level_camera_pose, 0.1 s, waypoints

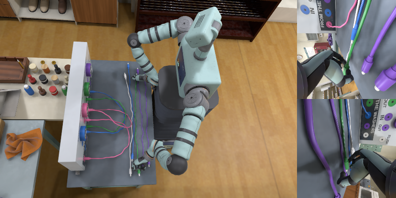R 97 1374 830, -6 75 66, -100 0 -9, 21, tips 14 17 90, 13 65 91, 6 37 62. L 111 1353 164, 6 75 -65, 100 0 9, 5, tips 14 -27 89, 16 -50 92, 6 -38 53. Base. Camera 1382, 11 90 43, 99 -12 0
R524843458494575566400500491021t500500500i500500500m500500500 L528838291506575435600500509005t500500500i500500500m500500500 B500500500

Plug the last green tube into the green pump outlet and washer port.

R524844458494575566400500492021t500502500i500502500 L528838291505576435600500508000t500497500i500505498
